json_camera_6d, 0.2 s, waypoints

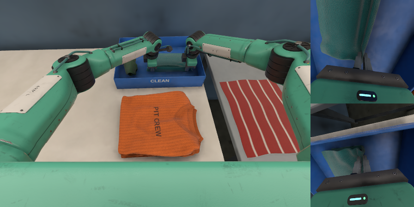R 185 -209 880, -1 37 93, 3 93 -37, 7. L -16 -206 879, 0 36 93, 3 93 -36, 7. Base. Head 0 57. Camera 666, 0 -54 -84
{"right": {"position": [0.185, -0.209, 0.880], "rotation": [0.999, -0.029, 0.022, 0.035, 0.928, -0.372], "gripper": 0.007}, "left": {"position": [-0.016, -0.206, 0.879], "rotation": [0.999, -0.032, 0.010, 0.033, 0.933, -0.359], "gripper": 0.007}, "base": [0.000, 0.000, 0.000], "head": [-0.002, 1.000]}

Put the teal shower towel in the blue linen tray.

{"right": {"position": [0.186, -0.208, 0.883], "rotation": [0.999, -0.031, 0.016, 0.035, 0.925, -0.377], "gripper": 0.006}, "left": {"position": [-0.019, -0.206, 0.881], "rotation": [0.999, -0.030, 0.017, 0.034, 0.932, -0.360], "gripper": 0.005}, "base": [0.000, 0.000, 0.000], "head": [-0.002, 1.000]}
